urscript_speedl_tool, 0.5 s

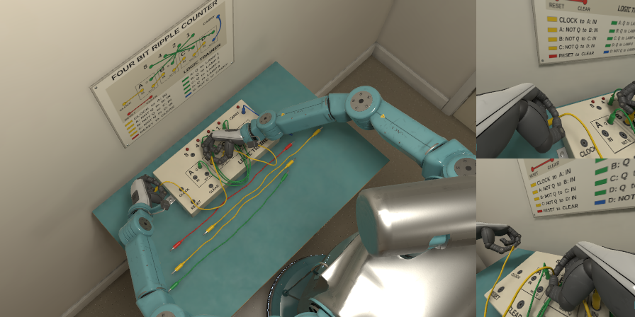R -87 1310 525, -47 63 -62, -80 0 60, 0, tips 18 37 107, 19 54 109, 6 45 65. L -230 1291 437, 47 77 44, 68 0 -73, 0, tips 17 -38 106, 19 -53 108, 6 -44 66. Base. Camera 1387, 0 93 38, 100 0 0

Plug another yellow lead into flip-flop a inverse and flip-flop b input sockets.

speedl(in_tool([-0.002, 0.000, -0.001, 0.00, -0.01, 0.00]), a=5) # right
rq_move(255) # right
set_thumb([0.002, 0.002, -0.003]) # right
set_index([0.000, 0.000, 0.000]) # right
set_middle([0.002, 0.000, -0.003]) # right
speedl(in_tool([0.000, 0.000, 0.000, 0.00, 0.00, 0.00]), a=5) # left
rq_move(255) # left
set_thumb([0.000, 0.000, 0.000]) # left
set_index([0.000, 0.000, 0.000]) # left
set_middle([0.000, 0.000, 0.000]) # left
set_base([0.000, 0.000, 0.000])
